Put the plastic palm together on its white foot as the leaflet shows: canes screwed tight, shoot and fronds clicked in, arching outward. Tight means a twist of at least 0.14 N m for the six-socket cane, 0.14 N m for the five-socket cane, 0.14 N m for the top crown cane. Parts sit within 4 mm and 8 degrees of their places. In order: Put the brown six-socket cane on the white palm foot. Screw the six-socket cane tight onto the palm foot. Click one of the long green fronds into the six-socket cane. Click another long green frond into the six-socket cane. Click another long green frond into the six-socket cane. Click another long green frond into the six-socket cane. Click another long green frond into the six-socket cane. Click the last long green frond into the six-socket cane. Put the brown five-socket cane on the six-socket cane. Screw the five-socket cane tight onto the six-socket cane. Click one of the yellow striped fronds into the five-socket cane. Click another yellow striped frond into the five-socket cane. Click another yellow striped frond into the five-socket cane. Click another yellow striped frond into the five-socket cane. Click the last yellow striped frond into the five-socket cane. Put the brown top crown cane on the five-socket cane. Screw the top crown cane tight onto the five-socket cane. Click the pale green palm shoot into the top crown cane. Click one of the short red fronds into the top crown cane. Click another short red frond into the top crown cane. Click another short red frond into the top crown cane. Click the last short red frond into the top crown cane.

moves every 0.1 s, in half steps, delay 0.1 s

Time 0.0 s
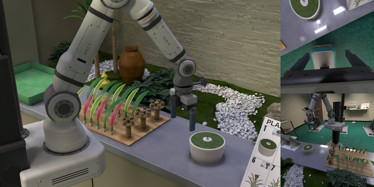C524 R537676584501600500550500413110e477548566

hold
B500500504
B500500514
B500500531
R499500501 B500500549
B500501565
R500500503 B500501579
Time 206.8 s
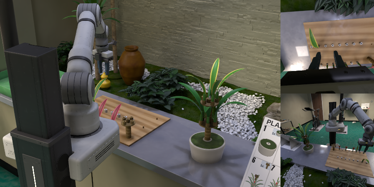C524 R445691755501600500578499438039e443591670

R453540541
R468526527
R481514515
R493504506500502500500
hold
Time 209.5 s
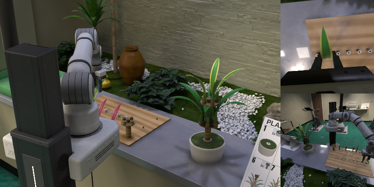C524 R435719763500600500577500437029e437620679

R501460498500498500500
R504428493500494500500
R512408482500490500500
R530400457500484500500
R548402431500478500500
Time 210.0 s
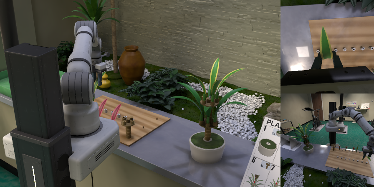C524 R436706762500600501580500440029e438608677

R560412416500474500500
R567422408500472500500
R573434402499470498500
R577440401499468498500
R579446400502466499500
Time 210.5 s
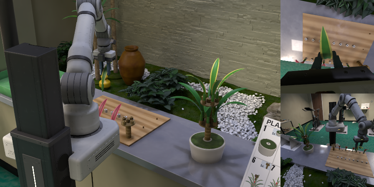C524 R452685740500600503592501460029e446576661

R581450400502464499500
R582454397502464499500
R583458399499464498500
R585460401499462498500
R587462400502462499500
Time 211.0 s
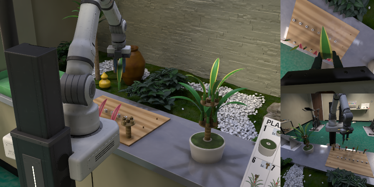C524 R473672714500600505600500491029e455556640

R589464400502462499500
R590466402502462499500
R590466404500462500500
R592468403501462502500
R595470405502464501500
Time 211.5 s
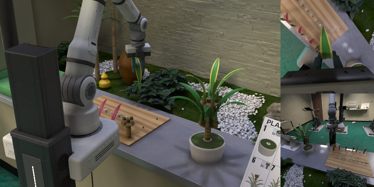C524 R496662688498600507597500525029e462546620

R597472406502464499500
R597472406500464500500
R600472407500466500500
R603474411502468499500
R604476415502470499500
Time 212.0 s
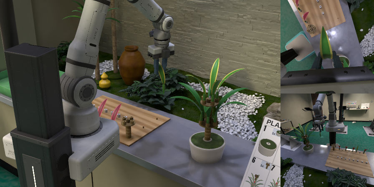C524 R521655663495600508584500555029e468543606

R605478418500474500500
R603480427501476502500
R592484442501480502500
R579488461500486500500
R557492481498490499500
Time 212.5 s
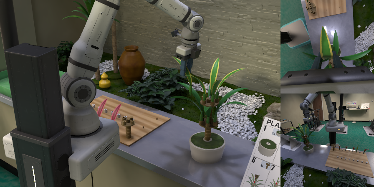C524 R547649643492599508569500573029e479546601

R538496496499494498500
R519500503
R506500500500500500500
hold
hold
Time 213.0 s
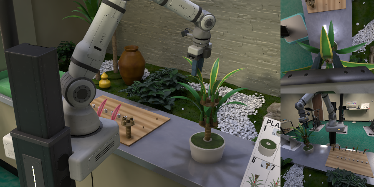C524 R556648641492599507565500576029e485549601

R500500500
R505502503
R507504504
R510504506
R509504504
R507504504
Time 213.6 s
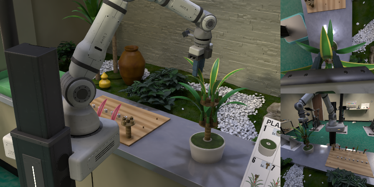C524 R557649641492599507565500576029e486550602

R505504503
R502504501
R502506501
R502508499
R500510500
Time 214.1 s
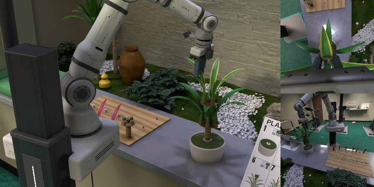C524 R559650642492599507565500576029e488551603

R500510500
R500512500
R500512500
R500512500
R500510500
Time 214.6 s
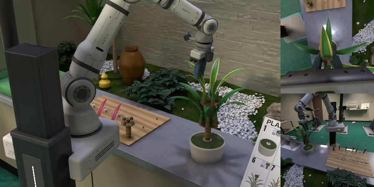C524 R559653642492599507565500576029e489552603

R502512499
R502514499
R502520499
R502524499
R502528499
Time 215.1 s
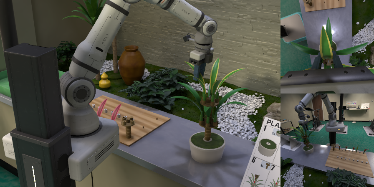C524 R558654642492599508565499576029e489552603

R504500499
hold
hold
hold
hold
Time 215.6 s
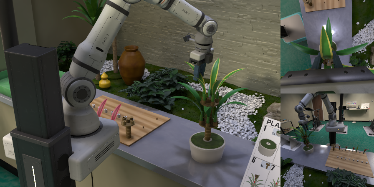C524 R558654642492599508565499576029e489552603

hold
R502496499
R502492499
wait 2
R502496499
R502500499
hold
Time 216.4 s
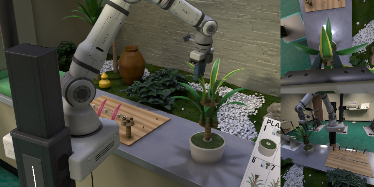C524 R558654642492599508565499576029e489552603

hold
R502500499500500500517
hold
hold
hold
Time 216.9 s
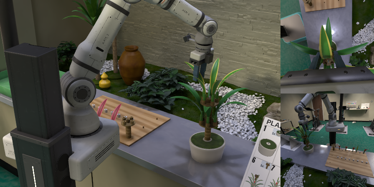C524 R559654642492599508565499576043e489552603

hold
hold
R500490500
R500474500
R498448501500502500500
R494418502500510500500
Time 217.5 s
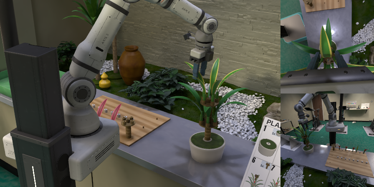C524 R559651642492599508565500576046e488551603

R479408508498518501539
R457414516498522499500
R429442529498530499500
R401470539498538499500
R385500543498544499500
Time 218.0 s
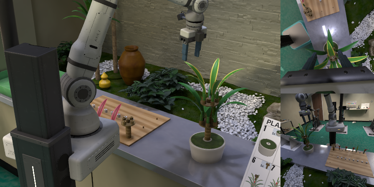C524 R547631647495600508580500561068e476544600

R379526544498548499500
R381546544496552499500
R385560543496554501500
R391570541496554501500
R397580540496556501500
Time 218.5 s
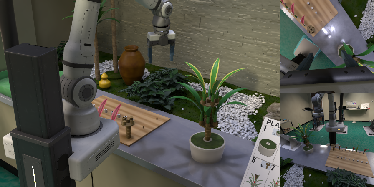C524 R516641658499600506598500519085e459539598

R402588536496556501500
R408596535496556501500
R415604531498554501500
R423610529498552501500
R434616524499548502500
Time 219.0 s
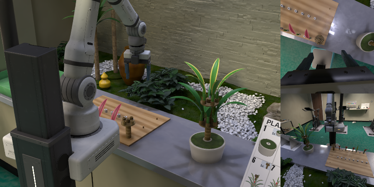C524 R492666667502600502595499470085e457541608

R447618520499542502500
R462612514499536502500
R475596509499528502500
R486572504501520502500
R496548501500512500500
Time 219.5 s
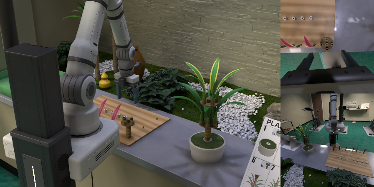C524 R481694671500600500580500440085e462552630

R500528500500506500500
R500512500
hold
hold
hold
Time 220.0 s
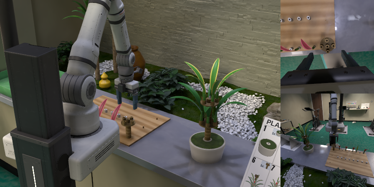C524 R481699671500600500578500437085e465556636

R500512500
R500526500
R501544502
R502556501500502500500
R502560499
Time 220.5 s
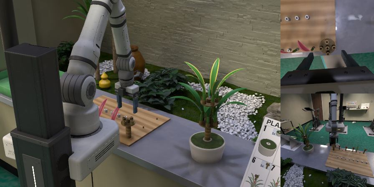C524 R481706672500600500578500437085e466560640

R500554500
R498542499
R499532498
R500522500
R500514500
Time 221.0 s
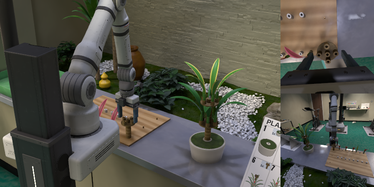C524 R481718671500600500577500436085e470569649

hold
R500502500
R500500500500500500460
R500500500500500500460
R500500500500500500460
